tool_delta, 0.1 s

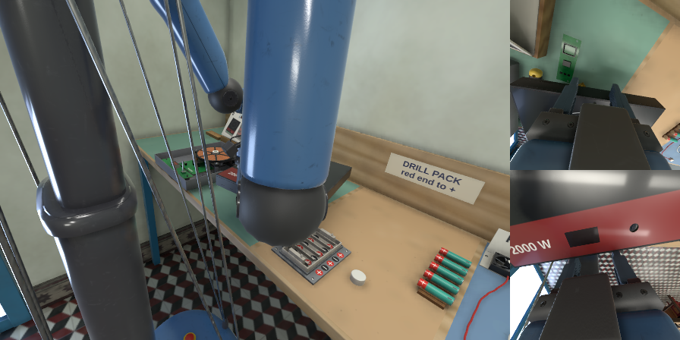R 17 321 532, -4 100 -7, 81 0 -59, 60. L 234 315 826, 4 100 6, 81 0 -59, 60. Base. Camera 1295, 3 43 90, 100 -7 0

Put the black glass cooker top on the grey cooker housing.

R509499495501504500499 L489500502500496501499 B500500500
